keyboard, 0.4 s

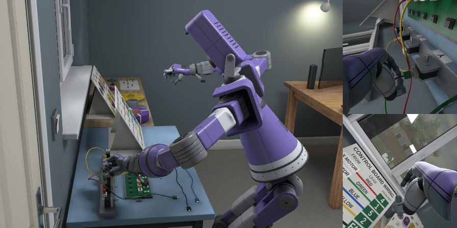R -6 509 2054, -68 70 23, -73 -62 -28, 14, tips 17 27 106, 17 67 108, 7 43 74, -10 40 66. L -259 739 1403, -89 45 -5, 9 7 -99, 1, tips 18 -34 106, 19 -56 108, 7 -44 74, -10 -41 66. Base. Camera 843, 1 32 95, 100 -3 0

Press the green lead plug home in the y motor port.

L> d2 f5 s2 x1 thumb 0 -4 0 index 1 6 -1
